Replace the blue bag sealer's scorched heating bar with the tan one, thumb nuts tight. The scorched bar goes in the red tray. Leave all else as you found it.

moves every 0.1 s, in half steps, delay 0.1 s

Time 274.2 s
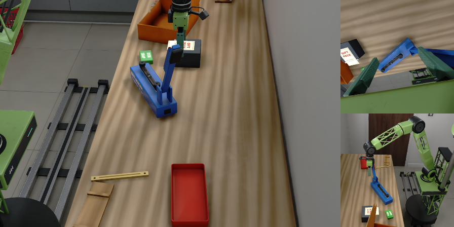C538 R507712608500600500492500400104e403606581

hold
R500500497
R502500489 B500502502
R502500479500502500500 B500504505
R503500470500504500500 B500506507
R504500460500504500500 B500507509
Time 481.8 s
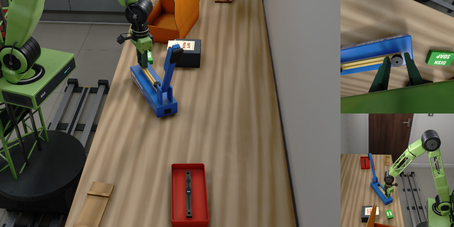C538 R469759648500600500449500586035e403601664

R500500500500422500500
R500500500500422500500
R500500500500420500500
R500500500502420499500
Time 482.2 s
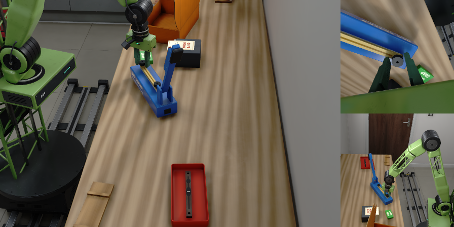C538 R469759648500600500409500542035e403601664

R500500500502422499500
R500500500499422498500
R500500500499422498500
R500500500500420500500
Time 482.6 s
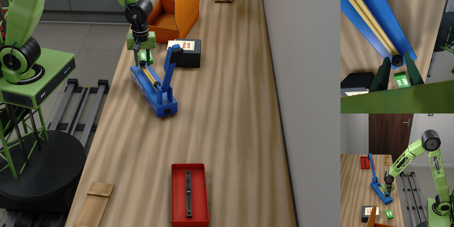C538 R469759648501600501401501483035e403601664

R500500500500420500500
R500500500500422500500
R500500500500422500500
R500500500500422500500
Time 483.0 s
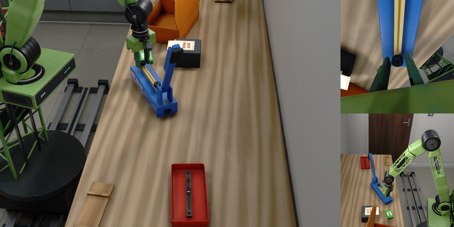C538 R469759648500600501428501430035e403601664

R498500501500420500500
R500500500500420500500
R500500500500420500500
R500500500500420500500
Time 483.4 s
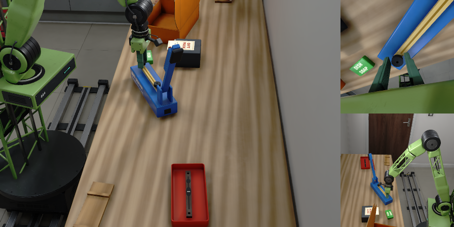C538 R469759648500600501481501402035e403601664

R500500500499418498500
R500500500499418498500
R498500501500418500500
R500500500500418500500
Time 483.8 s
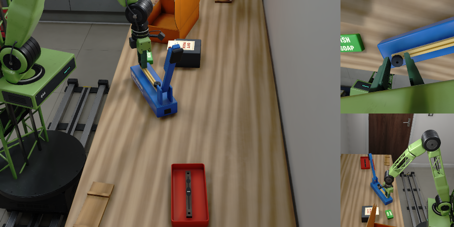C538 R469759648500600500542500409035e403601664

R500500500500418500500
R500498500500418500500
R500500500500418500500
R500500500500418500500
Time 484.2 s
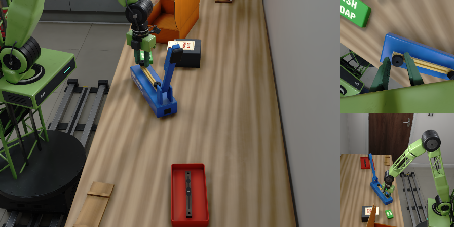C538 R469758649500600500587500451035e403601664

R500500500502416499500
R500500500502416499500
R499500498500418500500
R500500500499418498500
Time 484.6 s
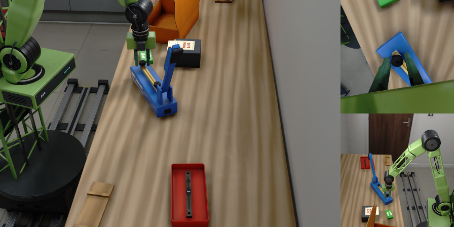C538 R469758649500600501600500504035e403601664

R500500500499420498500
R500500500500422500500
R500500500500422500500
R500500500500420500500
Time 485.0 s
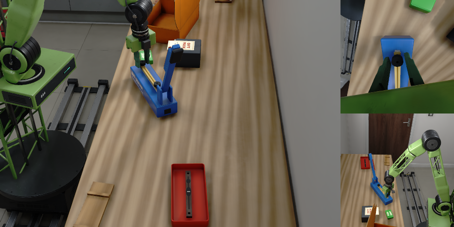C538 R469758648500600500574500567035e403601664

R500498500500442500500
R500500500500474500500
hold
R500500500500500500481
